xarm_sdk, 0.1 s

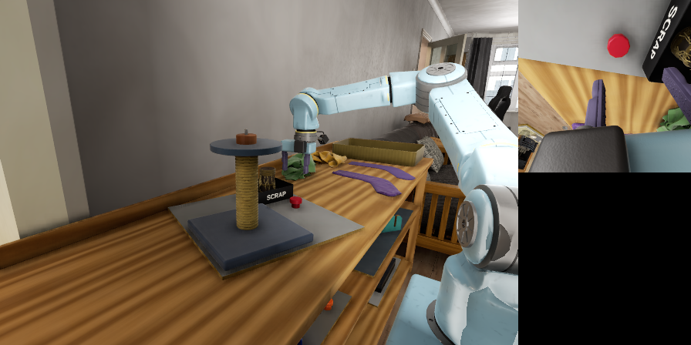R 528 -271 140, 0 0 -100, 100 3 0, 63. Camera 127 489 361, 58 -77 -26, -80 -60 0
arm.set_servo_cartesian([527.7, -271.1, 140.0, -180.0, 0.0, 91.8])
arm.set_gripper_position(742)

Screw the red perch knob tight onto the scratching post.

arm.set_servo_cartesian([528.0, -278.4, 93.0, -180.0, 0.0, 101.8])
